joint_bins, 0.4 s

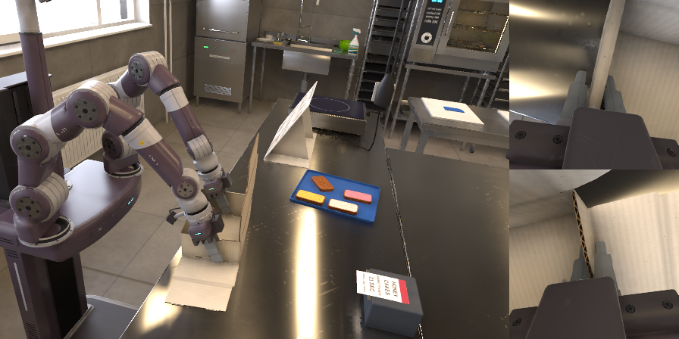R joints -13 9 33 97 -9 18 16, 502 -99 20, 40 4 -92, 9 -100 0, 7. L joints -17 4 31 107 -40 22 61, 457 126 24, 39 13 -91, 17 -98 -7, 20. Torso joints 589. Base. Camera 725 -862 691, -17 87 -46, 97 24 9

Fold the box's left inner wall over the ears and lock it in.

128 130 130 128 126 125 130 1 128 124 133 126 116 129 138 33 128 128 128 128
